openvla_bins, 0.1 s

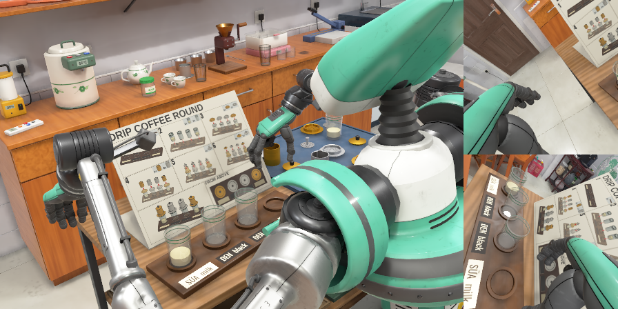R 110 14 1216, 7 90 44, -96 18 -23, 72, tips 15 3 124, 24 90 126, 6 91 125, -10 40 66, -21 39 60. L -236 131 788, 7 90 44, 62 30 -72, 96, tips 15 12 123, 21 -106 124, 4 -106 125, -13 -107 122, -28 -104 102. Base. Camera 685, -7 -90 -43

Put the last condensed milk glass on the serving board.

138 121 141 129 136 132 192 128 128 128 128 128 128 128 128 128 128 128 128 128 128 128 128 128 128 128 128 128 255 128 128 128 128 128 128 128 128 128 128 128 128 128 128 128 128 128 128
